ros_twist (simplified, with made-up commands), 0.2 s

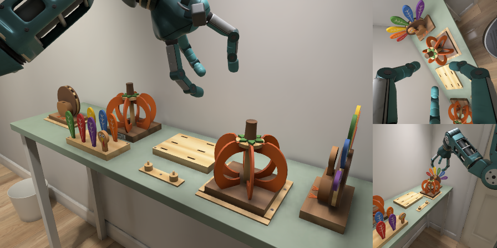R 402 -144 281, 46 -20 -86, -43 80 -42, 69, tips 0 -44 152, 37 21 153, -37 21 152. Base. Camera 18 -446 381, 68 63 -37, 68 -73 -1

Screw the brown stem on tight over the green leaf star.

finished: true
